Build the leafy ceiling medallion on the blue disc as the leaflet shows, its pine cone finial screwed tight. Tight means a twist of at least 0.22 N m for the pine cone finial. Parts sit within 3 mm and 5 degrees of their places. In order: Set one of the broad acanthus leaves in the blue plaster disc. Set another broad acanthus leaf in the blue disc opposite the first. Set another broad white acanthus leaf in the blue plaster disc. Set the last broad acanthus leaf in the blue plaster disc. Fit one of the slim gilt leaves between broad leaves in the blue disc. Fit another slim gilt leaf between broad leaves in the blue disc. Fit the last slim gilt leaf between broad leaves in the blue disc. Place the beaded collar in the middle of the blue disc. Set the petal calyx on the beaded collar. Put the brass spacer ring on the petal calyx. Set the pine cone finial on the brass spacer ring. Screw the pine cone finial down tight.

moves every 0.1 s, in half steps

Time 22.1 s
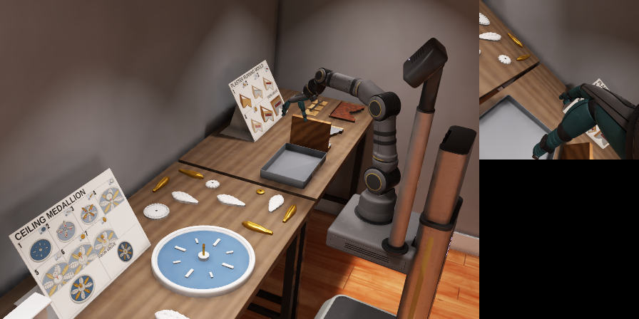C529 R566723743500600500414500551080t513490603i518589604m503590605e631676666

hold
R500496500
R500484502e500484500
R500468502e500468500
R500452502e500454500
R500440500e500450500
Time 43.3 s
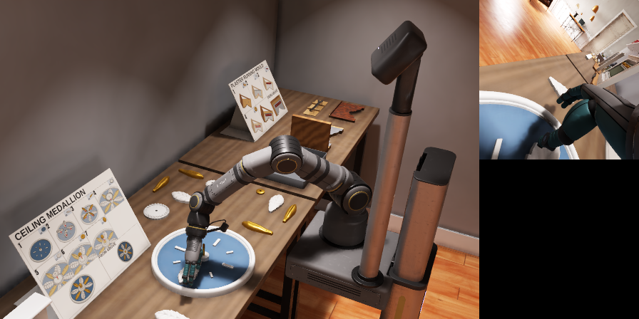C529 R476772557500600500471500404063t512501604i518577605m503577605e539674570

B500523500
B500539500
B499550500
B499554500
B499552501
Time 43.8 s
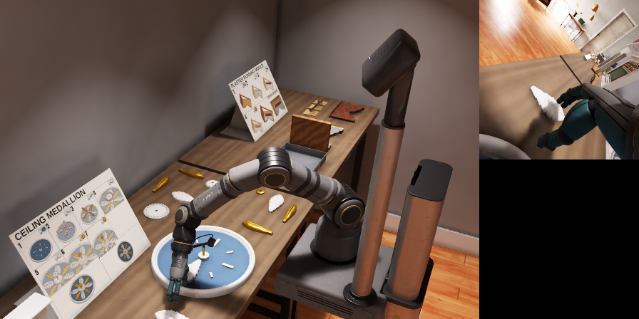C529 R466772536500600500471500404063t512501604i518577605m503577605e530674552

B500543501
B500529500
B500513500
hold
hold
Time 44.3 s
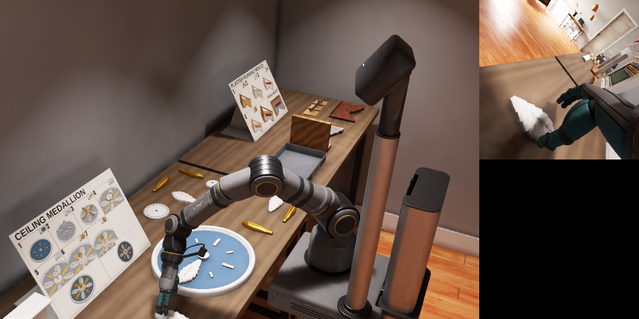C529 R461772527500600500471500404063t512501604i518577605m503577605e524674540

hold
hold
hold
hold
R502512500
R502528498
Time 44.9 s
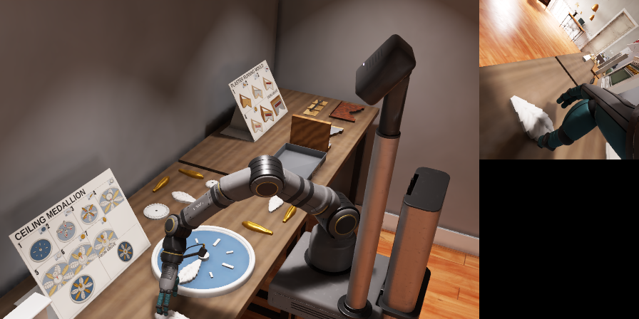C529 R461773527500600500471500404063t512501604i518577605m503577605e524675540

R500546498
R500554498t501503500i500497500m500497500
R500552500t501505500i500495500m500495500
R502544502m500495500
R502530502t500505500i500495500m500495500
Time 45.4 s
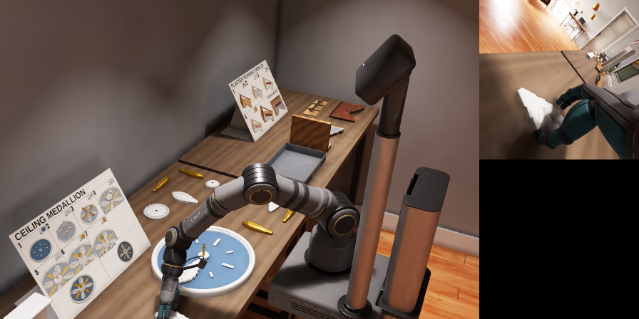C529 R461783526500600500471500404055t513505604i518573605m503573605e520681540

R502518502t500505500i500495500m500495500
Rt500505500i500495500m500495500
Rt500499500i500501500m500495500
Rt500506500i500497500m500499500
Rt501514499i500492499m500497499
Rt501520498i500488499m500495499
hold
Rt501520498i499488499m500493499
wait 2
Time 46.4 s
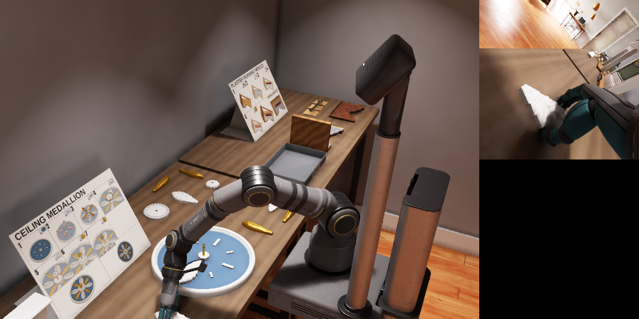C529 R461785526500600500471500404048t512508605i518569605m503569605e519682540

R503488509498504500500
R507474519498512500500
R513456543500524500500
R522444562500534500500
R528440577500542500500
